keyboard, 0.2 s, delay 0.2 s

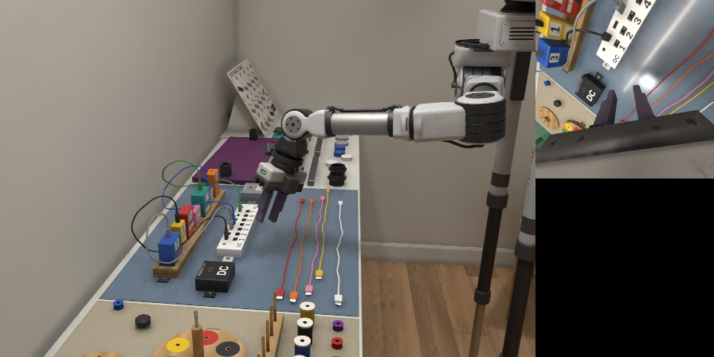R -11 512 1145, -33 94 -5, 74 29 61, 29. Base. Camera 1381, -1 34 94, 100 2 0

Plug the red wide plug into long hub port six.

> d5 f1 s27 k8 e6 l5 z5
